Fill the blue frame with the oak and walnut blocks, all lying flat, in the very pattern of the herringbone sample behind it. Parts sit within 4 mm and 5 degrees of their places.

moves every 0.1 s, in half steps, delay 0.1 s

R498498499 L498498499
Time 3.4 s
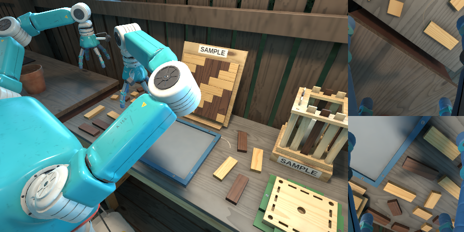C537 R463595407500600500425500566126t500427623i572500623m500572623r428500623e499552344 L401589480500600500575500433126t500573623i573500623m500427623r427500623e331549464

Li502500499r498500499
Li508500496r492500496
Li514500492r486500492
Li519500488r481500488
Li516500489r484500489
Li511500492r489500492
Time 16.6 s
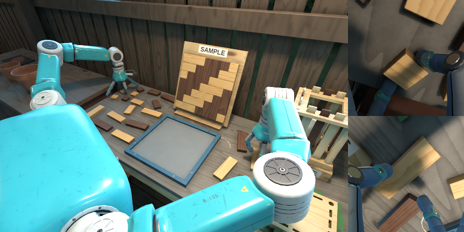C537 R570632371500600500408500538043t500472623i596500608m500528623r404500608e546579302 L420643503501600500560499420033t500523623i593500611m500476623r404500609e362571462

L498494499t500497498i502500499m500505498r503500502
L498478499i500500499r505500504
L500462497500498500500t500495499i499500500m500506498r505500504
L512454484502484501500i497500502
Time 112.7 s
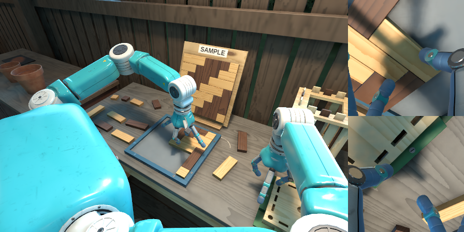C537 R566629342500600501417500555042t500472624i596500608m500528623r406500611e547575271 L504631389500600500442500418042t500528623i590500614m500472623r404500608e449570436

B496500517
B491500535
R496496502 L494496501 B488501550
B486502559
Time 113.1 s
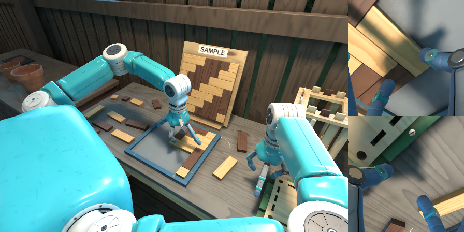C537 R563629349500600501413499550042t500472624i596500608m500528623r406500611e548575275 L499631392500600500448500415042t500528623i590500614m500472623r404500608e443570436

R500498503 L500498503 B485504564
B486505564
B489507558
B492510545
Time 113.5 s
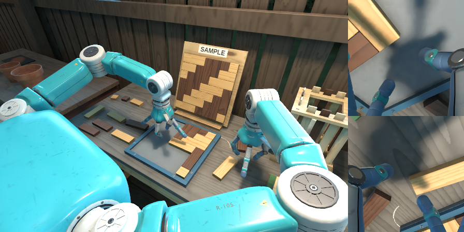C537 R555628367500600501407500536042t500472624i596500608m500528623r406500611e551575291 L484631399500600500461500408042t500528623i590500614m500472623r404500608e422570433

hold
R501498496
R499496494 L501496496
R499496494
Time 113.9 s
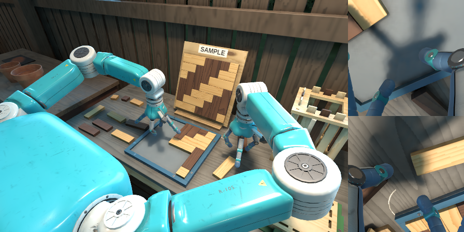C537 R552629374500600501405500530042t500472624i596500608m500528623r406500611e553575300 L479631403500600500467500406042t500528623i590500614m500472623r404500608e413570432

hold
hold
hold
hold
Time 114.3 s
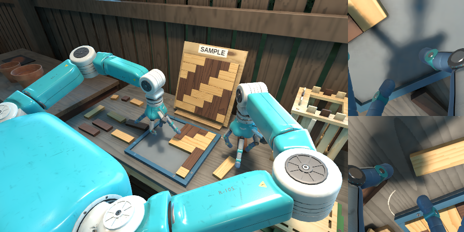C537 R552629374500600501405500530042t500472624i596500608m500528623r406500611e553575300 L479631402500600500467500406042t500528623i590500614m500472623r404500608e413570431

R507502515500498500500 L478498514500504500500 B500500500
R517506534 L452498532500510500500
R523508554500498500500 L434496551500512500500
R530508561500496500500 L421496554500512500500
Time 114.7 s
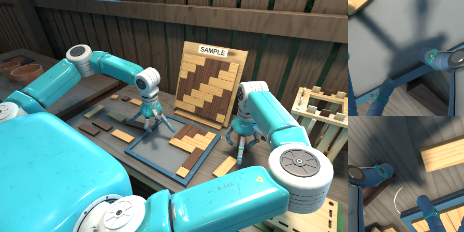C537 R555630379500600501404499529042t500472624i596500608m500528623r406500611e552576304 L473631407500600500463500407042t500528623i590500614m500472623r404500608e408570435

R533510563 L415496557500512500500
R532514562501498498500 L414498561500512500500
R522514548501496498500 L414498561500512500500e404500527
R515512531 L413496558500512500500e400496519
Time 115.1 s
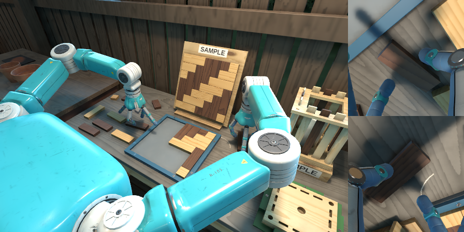C537 R561633393499600501404499527042t500472624i596500608m500528623r406500611e549580319 L454631420501600500454500411042t500528623i590500614m500472623r404500608e389570444

R508506513 L415496560500512500500
L416500558500512503500
L420506556500510503500
L427510551500510500500
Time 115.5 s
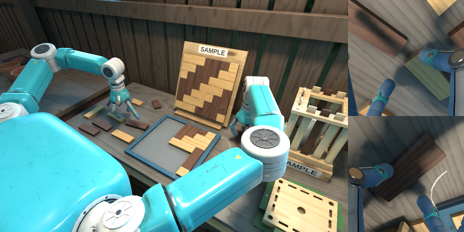C537 R563635396500600501403499526042t500472624i596500608m500528623r406500611e547582324 L436631434500600500446500416042t500528623i590500614m500472623r404500608e367570447

L441514541500512500500
L460512528500512500500
R500498500 L481506513
L493500503
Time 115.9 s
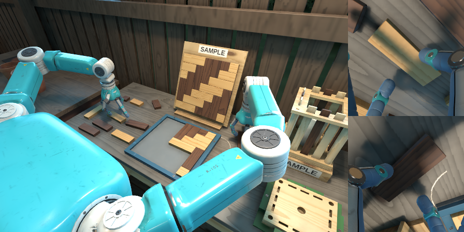C537 R563635396500600501403499526042t500472624i596500608m500528623r406500611e547582324 L425635442501600499440500420042t500528623i590500614m500472623r404500608e353573447

hold
hold
L501518498e509502501
L501538498502502501500t500498501i506500494m500502500
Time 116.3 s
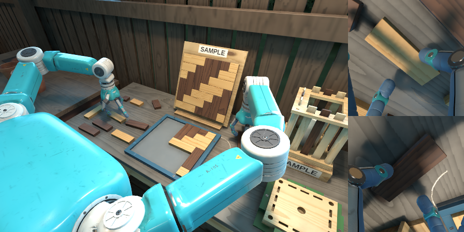C537 R563635396500600501403499526042t500472624i596500608m500528623r406500611e547582324 L424635442501600500440500420042t500528623i590500614m500472623r404500608e352573446

L501536498t500498499i505500495m500505498r502500502
L500524497t500498500i506500495m500502500r501500500
L500512497t500497499m500505499r501500501
L498502499t500501501m500499501r500500499
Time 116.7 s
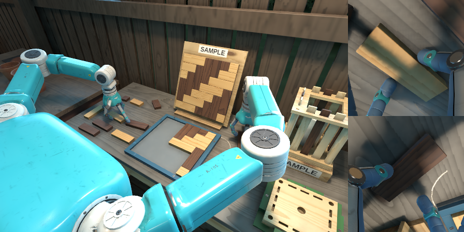C537 R563635396500600501403499526042t500472624i596500608m500528623r406500611e547582324 L425643442500600500439500421037t500526623i592500612m500475623r405500609e353576447

Lt500500501r497500498
Lt500497501m500503501r498500498
Lt500495500i501500499m500505500
Lt500494500
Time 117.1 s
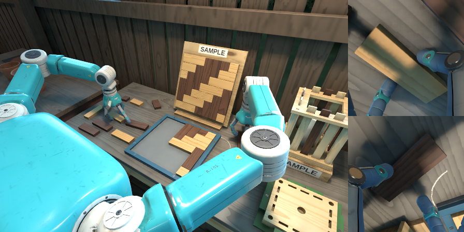C537 R563635396500600501403499526042t500472624i596500608m500528623r406500611e547582324 L424643442500600500439500421035t500524624i596500609m500476624r404500609e353576447

Lt500498499m500503499
L498494499t500496498i499500500m500506497r502500502
L498478499t500497498i498500501r505500504
L502462497t500495499i498500502m500507498
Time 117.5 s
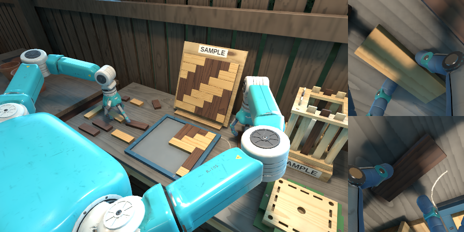C537 R563635396500600501403499526042t500472624i596500608m500528623r406500611e547582324 L424641442500600500439500421032t500523623i593500612m500478623r405500610e353575447

L520454492500498500500t500495499
L541452488i501500499m500506499r503500503
L571462480500498500500
L593472473e596490503
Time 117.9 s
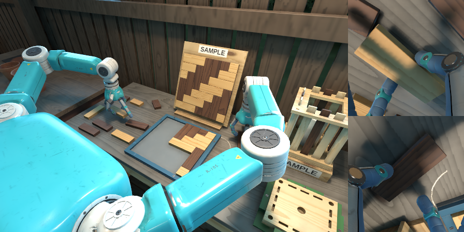C537 R563635396500600501403500526042t500472624i596500608m500528623r406500611e547582324 L431633440500600500440500420032t500523624i592500613m500477624r409500613e357573447

L604484469500498500500i498500501r501500500e608494497
L607494468500496500500i497500502r498500499e609498490
L605498470i497500502m500507497r499500499
L607496468501498498500r501500501
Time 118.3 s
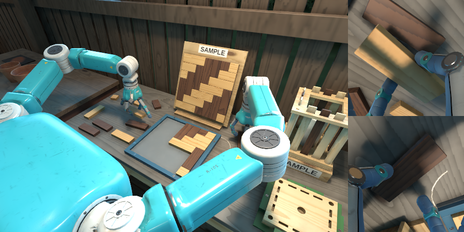C537 R563635396500600501403500526042t500472624i596500608m500528623r406500611e547582324 L457631433499600500442499419031t500522624i589500614m500477624r410500613e386572445

L607496468501496498500
L605498470
L601502472501498498500m500506498r500500499
L593508473
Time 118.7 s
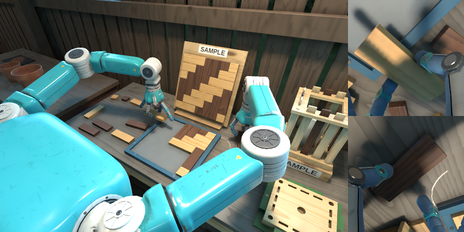C537 R563635396500600501403500526042t500472624i596500608m500528623r406500611e547582324 L478631427499600500443499418031t500523624i589500614m500478624r411500615e404574439

L574508477501498498500
L552506483r500500501
L526502492500498497500
hold
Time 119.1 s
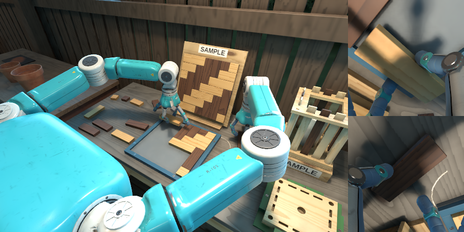C537 R563635396500600501403500526042t500472624i596500608m500528623r406500611e547582324 L492634423500600500444500417031t500523624i589500614m500477624r410500614e420577429

Lr499500499
hold
L500500500
L500512500
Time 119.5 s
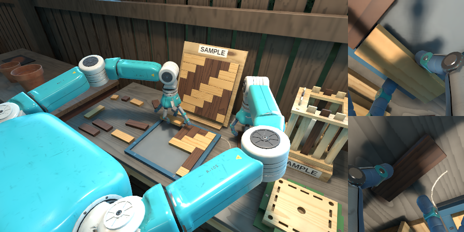C537 R563635396500600501403499526042t500472624i596500608m500528623r406500611e547582324 L493634423501600500445500417031t500523624i589500614m500477624r412500615e420577428

L500526500
L502522497
L502510497
L502506497
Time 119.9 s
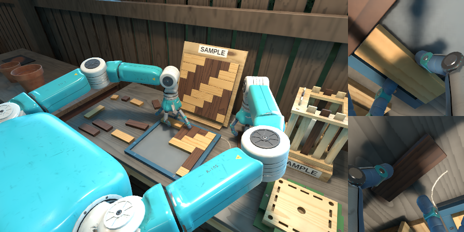C537 R563635396500600501403499526042t500472624i596500608m500528623r406500611e547582324 L493638423500600500445500417031t500523624i589500614m500477624r412500615e421580428

L500508497
L498508499495500494500
L498504499491500489500t500497499m500505499
L498502499t500499500m500502500r499500499
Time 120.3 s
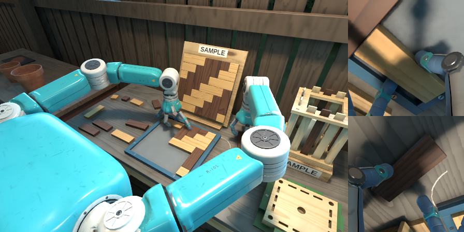C537 R563635396500600501403499526042t500472624i596500608m500528623r406500611e547582324 L493640423504600497445500417031t500523624i589500614m500477624r412500615e420581429

Lt500501500m500499500r499500500
Lt500502500m500498500
Lt500503500m500497500r499500499
Lt500505500m500496500
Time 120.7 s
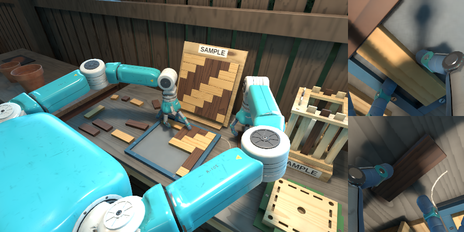C537 R563635396500600501403499526042t500472624i596500608m500528623r406500611e547582324 L493641423505600496445499417036t500525624i589500614m500475624r412500616e418582431

L498496499t500504499i504500497m500496499r496500497
Li505500496r494500495
Li506500495r493500495
Lr495500496
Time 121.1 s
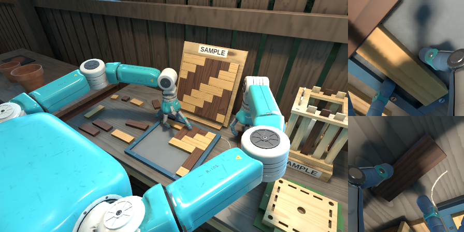C537 R563635396500600501403499526042t500472624i596500608m500528623r406500611e547582324 L493641423505600496445499417043t500528623i592500612m500472623r409500613e418582431

L498496499501500498500i503500498r496500497
L498494499506500495500
L497490498511500491500i501500499
L500490500514498491500
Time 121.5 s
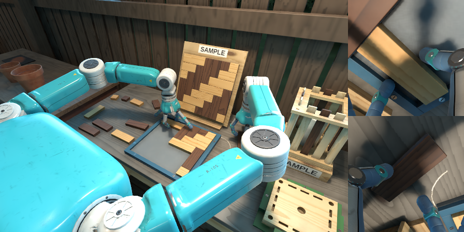C537 R563635396500600501403499526042t500472624i596500608m500528623r406500611e547582324 L493640423508600499445504417043t500529623i596500609m500471623r404500609e418581432

R500500497 L504492505513498492500e496482499
R501518498498498499500 L509494514
R501536498t500505499m500496500r498500498 L515494521i502500498
R500536500t500506499 L512500518i502500498
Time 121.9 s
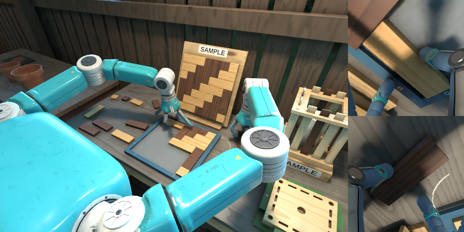C537 R563638396500600500403500525042t500472624i596500608m500528623r406500611e547583324 L495639425512599506446512417044t500529623i593500612m500471623r404500609e417578432

R498522499t500506500m500496500 L507498510i502500498
R497508498t500505500m500495500 Li502500498
Rt500499500m500498500 L500496500t500499500i502500498
Rt500502499i500500501m500496499r498500498 Li502500498
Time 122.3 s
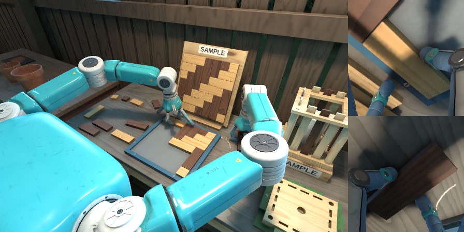C537 R563643396500600500403500525033t500478624i596500608m500524623r407500611e547586324 L497639427512599506446512417044t500529623i591500613m500471623r404500609e418579431

Ri499500502m500496498r499500499
Rt500505499i497500503r501500500 Lt500498500
R498494499t500504499i495500504m500496499 L498494499i504500497
R498478499i497500503 L498482496498502503500
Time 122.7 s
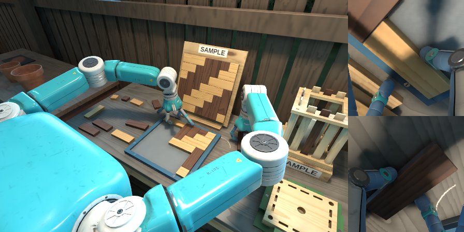C537 R563643396500600500403500525032t500478623i594500611m500524623r409500613e547586324 L497639427512599506446512417044t500529624i590500614m500471623r404500609e418579431

R494460498500502500500r498500499e497476500 L490470493496502509500t500498499
R480452493500506500500 L469464495497500508500i503500497
R462454485500508500500 L445466497499500504500i503500497
R438464477500510500500 L416476501498500503500t500501500i503500497
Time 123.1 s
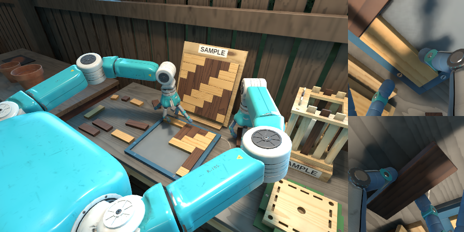C537 R560635395500600500404500528033t500478623i591500613m500524623r409500613e547582324 L492633427508600504445508417042t500527623i593500611m500471623r404500609e417576431

R419472472500512500500 L397484500498500503500i502500498
R409484466500510500500i501500499m500495498r501500501e509480467 L387492500
R406492467500510500500e507484470 L387496500499500504500
R406498467500512500500e503486482 L387498500i502500498
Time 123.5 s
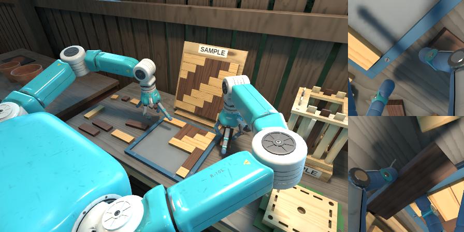C537 R543631388501600500406500535032t500478623i591500613m500524623r408500613e549577316 L470631427506600503445506417043t500528623i592500612m500471623r404500609e399572441

R407496468502510501500r500500499e501486488 L387496500498500503500i504500496
R406498467499510502500e499488494 L385498499498500503500
R407498468499510502500 L388498498498502503500
R407498468500510500500 L388500501
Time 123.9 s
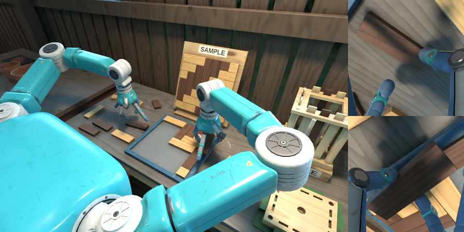C537 R520631380500600500410500543032t500478623i589500614m500524623r412500615e549574314 L442631427504600501444503417043t500528623i592500612m500471623r404500609e371570447

R407498468500512500500 L388500501499500504500e395490491
R410504467500512500500 L392506499
R419508472502510501500 L405512498498500503500
R436508479502510501500 L426516501496500505500
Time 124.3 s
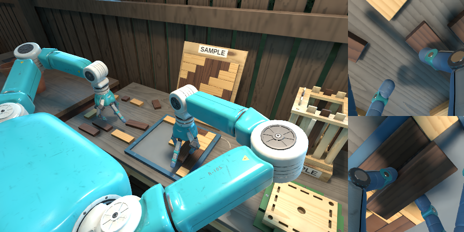C537 R500632374500600501414500551032t500478623i589500614m500524623r412500616e547572318 L419633427502600501444502417043t500528623i592500612m500471623r404500609e348569444

R457506484499510502500 L448512500
R480502490 L476506500
R492498497 L494500498
Re497492500
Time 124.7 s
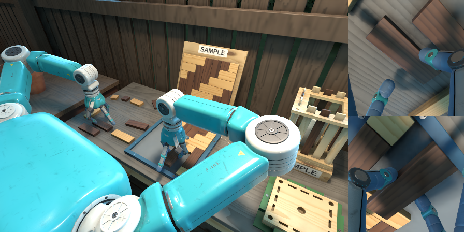C537 R495633371500600500416500555032t500478623i589500614m500524623r412500616e546572320 L412635427501600500444500417043t500528623i592500612m500471623r404500609e341570442

hold
hold
R502512497
R502524497
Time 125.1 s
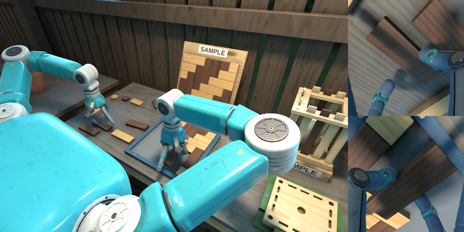C537 R495634371500600500416500554032t500478623i589500614m500524623r412500616e546571320 L412635427500600500444500417043t500528623i592500612m500471623r404500609e342570442

R501520498
R502510501
R502508501
R500508500503500500500
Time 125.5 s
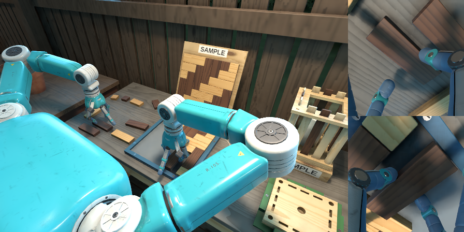C537 R495638372500600500416500554032t500478623i589500614m500524623r412500616e546574320 L412635427500600500444500417043t500528623i592500612m500471623r404500609e342570443

R498508499508500496500
R500506497511500491500t500503499i502500499m500497499r497500498
Rt500501500i501500500m500499500r499500499
R498498499t500499500m500501500r499500500
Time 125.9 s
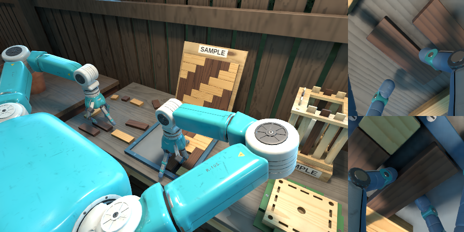C537 R495640371503600506416500554033t500478623i590500614m500524623r412500615e547574320 L412635427500600500444500417043t500528623i592500612m500471623r404500609e342570443

Rt500498500m500502500
Rt500496500m500503500r501500501
Rt500496500m500504500r501500501
Rt500496500i503500498m500502500r498500498
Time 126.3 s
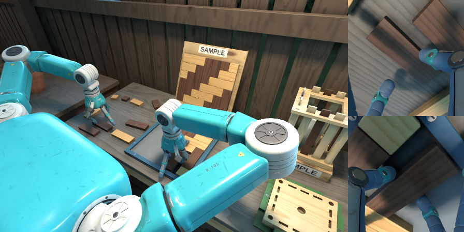C537 R495640372503600506416500554039t500474623i589500615m500527623r413500616e547574320 L412635427500600500444500417043t500528623i592500612m500471623r404500609e342570443

Ri505500496r494500496
R498496499501500498500r493500494
R497492500495500489500i504500496
R497486500487500481500i504500497r494500495
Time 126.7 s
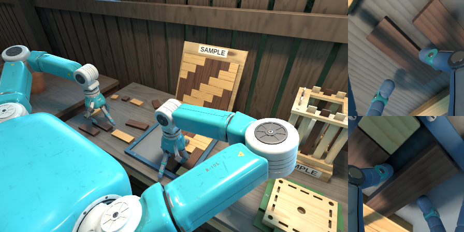C537 R495640371505600506416501554042t500472623i593500612m500528623r410500614e547574320 L412635427500600500444500417043t500528623i592500612m500471623r404500609e342570443

R498486499485500477500
R504490495486502478500r494500495
R515494489r497500497
R524496483498500496500i501500499r498500498
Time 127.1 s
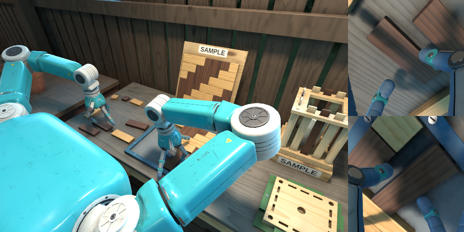C537 R496638371520598496418520554043t500472623i596500609m500528623r405500610e541570328 L412635427500600500444500417043t500528623i592500612m500471623r404500609e342570443

R522498484
R513498489
hold
R501498498
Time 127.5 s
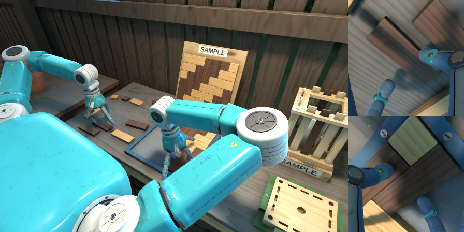C537 R500638368521598495418520554043t500472623i596500608m500528623r404500609e543570325 L412635427500600500444500417043t500528623i592500612m500471623r404500609e342570443

hold
hold
R497484500501500508500
R499472502504500515500
R518470498504504515500
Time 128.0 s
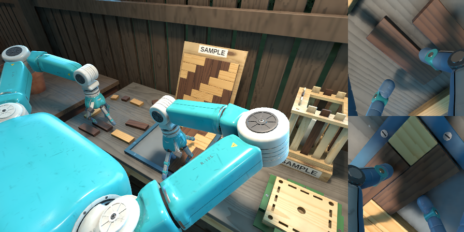C537 R500637369519598496418518554043t500472623i596500608m500528623r404500609e544570323 L412635427500600500444500417043t500528623i592500612m500471623r404500609e342570443

R542472493503508510500
R568478488503510507500e522494435
R587486486503510507500
R595492485503510507500
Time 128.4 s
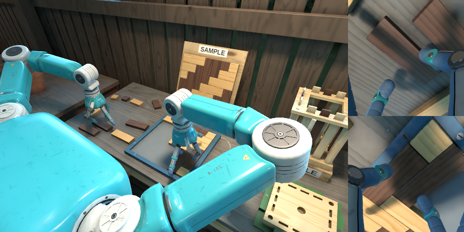C537 R509632368510599497419510558043t500472623i596500608m500528623r404500608e548569312 L412635427500600500444500417043t500528623i592500612m500471623r404500609e342570443

R595498485503510507500
R589506486503510507500
R582514485503510507500
R565514488503510507500
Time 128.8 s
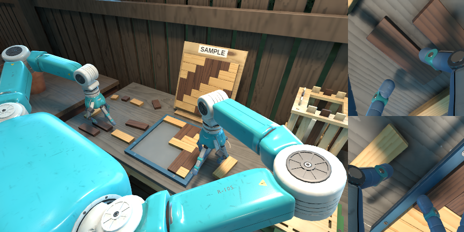C537 R529632365504600499424504564043t500472623i596500608m500528623r404500608e552572297 L412635427500600500444500417043t500528623i592500612m500471623r404500609e342570443

R545512493504510505500
R522506496
hold
hold
